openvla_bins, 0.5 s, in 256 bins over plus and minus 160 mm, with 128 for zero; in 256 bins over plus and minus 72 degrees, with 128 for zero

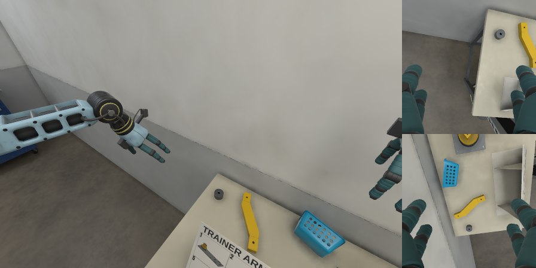R 386 92 345, 0 79 61, -69 44 -58, 104, tips 19 -61 131, 19 60 131, -19 60 131, -19 -59 131. L -182 60 596, 27 58 77, 88 17 -44, 112, tips 19 66 131, 19 -66 131, -19 -66 131, -19 66 131. Base. Head 12 38. Camera 790, 0 -79 -61

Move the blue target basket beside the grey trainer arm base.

130 127 127 133 170 166 255 128 113 118 128 143 118 128 143 118 128 112 118 128 128 128 128 128 128 255 128 128 128 128 128 128 128 128 128 128 128 128 128 128 128 128 128
